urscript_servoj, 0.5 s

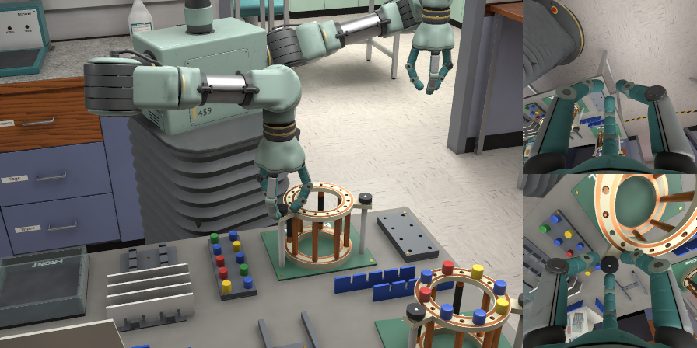R joints 110 22 -104 107 -103 95 -136, 449 -59 149, 0 0 -100, 99 14 0, 36, tips 0 -26 147, 23 13 147, -23 13 147. L joints 120 74 -89 111 -134 152 60, 361 418 269, 0 0 -100, 14 99 0, 22, tips 0 19 147, 16 -10 146, -16 -9 147. Torso joints 294. Base. Camera 1258 -588 730, -76 46 -47, 53 85 -3
servoj([1.9184, 0.3849, -1.8094, 1.8602, -1.7949, 1.6590, -2.3656]) # right
rq_move(190) # right
set_thumb([0.000, -0.026, 0.147]) # right
set_index([0.023, 0.013, 0.147]) # right
set_middle([-0.023, 0.013, 0.147]) # right
servoj([2.1003, 1.2947, -1.5558, 1.9433, -2.3335, 2.6504, 1.0513]) # left
rq_move(216) # left
set_thumb([0.000, 0.019, 0.147]) # left
set_index([0.016, -0.010, 0.146]) # left
set_middle([-0.016, -0.009, 0.147]) # left
set_torso([0.294])
set_base([0.000, 0.000, 0.0000])

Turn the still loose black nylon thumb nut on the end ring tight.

servoj([1.9307, 0.3786, -1.8283, 1.8555, -1.7752, 1.6412, -2.6554]) # right
rq_move(189) # right
set_middle([-0.022, 0.013, 0.147]) # right
set_index([0.017, -0.010, 0.146]) # left
